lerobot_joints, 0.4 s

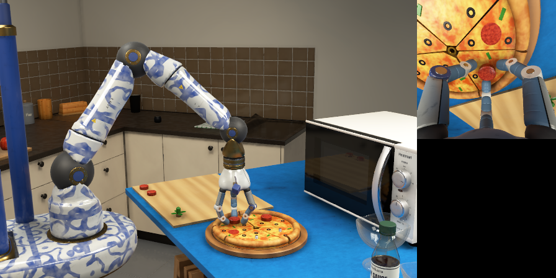R joints -5 28 -30 109 18 47 -159, 471 -137 43, 1 0 -100, -57 82 0, 38, tips 0 -27 147, 23 14 147, -23 13 147. Torso joints 588. Base. Camera -159 -1321 579, 41 88 -22, 90 -43 -2
{"j1.pos": -5.4, "j2.pos": 27.7, "j3.pos": -29.7, "j4.pos": 109.3, "j5.pos": 18.5, "j6.pos": 47.4, "j7.pos": -159.0, "grip.pos": 27, "thumb_x.pos": 0.0, "thumb_y.pos": -26.7, "thumb_z.pos": 146.7, "index_x.pos": 23.4, "index_y.pos": 13.8, "index_z.pos": 146.5, "middle_x.pos": -23.5, "middle_y.pos": 13.2, "middle_z.pos": 146.8, "t1.pos": 587.9, "forward.pos": 0.0, "left.pos": 0.0, "turn_left.pos": 0.0}

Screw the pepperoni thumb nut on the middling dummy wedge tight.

{"j1.pos": -4.9, "j2.pos": 27.6, "j3.pos": -29.0, "j4.pos": 109.2, "j5.pos": 18.1, "j6.pos": 47.3, "j7.pos": -161.1, "grip.pos": 24, "thumb_x.pos": 0.0, "thumb_y.pos": -23.7, "thumb_z.pos": 146.7, "index_x.pos": 21.4, "index_y.pos": 12.8, "index_z.pos": 146.5, "middle_x.pos": -20.5, "middle_y.pos": 12.1, "middle_z.pos": 146.8, "t1.pos": 587.9, "forward.pos": 0.0, "left.pos": 0.0, "turn_left.pos": 0.0}
